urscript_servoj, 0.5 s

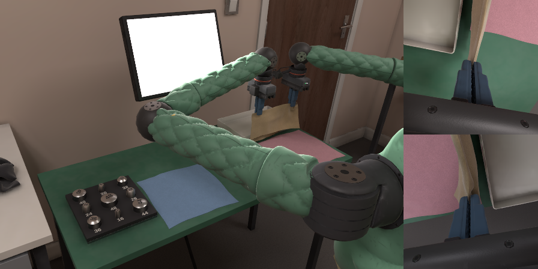R joints 93 36 -85 99 93 -96 -41, 795 -102 155, 0 0 -100, 97 24 0, 3. L joints 87 34 -77 104 90 -102 -7, 752 72 156, 0 0 -100, -97 -24 0, 2. Torso joints 473. Base. Camera -360 696 727, 83 -29 -48, -31 -95 4
servoj([1.6245, 0.6261, -1.4773, 1.7284, 1.6263, -1.6811, -0.7101]) # right
rq_move(249) # right
servoj([1.5267, 0.6005, -1.3458, 1.8201, 1.5771, -1.7721, -0.1152]) # left
rq_move(250) # left
set_torso([0.473])
set_base([0.000, 0.000, 0.0000])

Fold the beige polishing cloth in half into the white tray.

servoj([1.6088, 0.5964, -1.4925, 1.6096, 1.6195, -1.6851, -0.8006]) # right
rq_move(255) # right
servoj([1.5171, 0.5479, -1.3644, 1.6977, 1.5690, -1.7576, -0.1758]) # left
rq_move(254) # left
set_torso([0.475])
set_base([0.000, 0.000, 0.0003])
